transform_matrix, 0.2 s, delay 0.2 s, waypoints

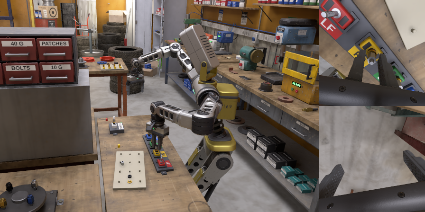R 478 -355 132, 0 0 -100, 75 66 0, 110. L 310 281 63, -1 0 -100, 79 -61 0, 24. Base. Camera 307 1503 757, 0 -93 -36, -100 -1 4
right matrix: -0.662 0.749 0.002 0.478 0.749 0.662 0.002 -0.355 0.000 0.003 -1.000 0.132; gripper: 0.110
left matrix: 0.608 0.794 -0.006 0.310 0.794 -0.608 -0.005 0.281 -0.008 -0.002 -1.000 0.063; gripper: 0.024
base: 0.000 0.000 0.000

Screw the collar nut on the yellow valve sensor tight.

right matrix: -0.667 0.745 -0.002 0.478 0.745 0.667 -0.002 -0.355 0.000 -0.003 -1.000 0.132
left matrix: 0.195 0.981 -0.002 0.310 0.981 -0.195 -0.007 0.281 -0.007 0.000 -1.000 0.063
